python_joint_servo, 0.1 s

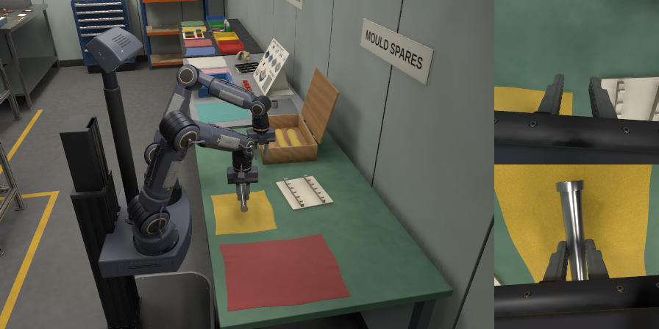R joints -29 27 3 106 -22 60 -42, 387 -43 67, 0 0 -100, -100 4 0, 21. L joints 1 27 21 88 -29 75 -59, 481 164 118, 0 0 -100, 100 5 0, 31. Torso joints 407. Base. Camera 292 -1295 948, 8 86 -51, 99 -10 -2
right.servo_j([-0.508, 0.468, 0.059, 1.853, -0.378, 1.042, -0.742])
right.gripper.move(0.021)
left.servo_j([0.013, 0.466, 0.362, 1.543, -0.510, 1.311, -1.032])
left.gripper.move(0.031)
torso.move(0.407)
base.move(0.000, 0.000, 0.000)

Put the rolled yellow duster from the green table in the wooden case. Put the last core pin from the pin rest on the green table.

right.servo_j([-0.502, 0.450, 0.071, 1.941, -0.396, 0.980, -0.773])
right.gripper.move(0.000)
left.servo_j([0.004, 0.378, 0.375, 1.707, -0.488, 1.251, -0.973])
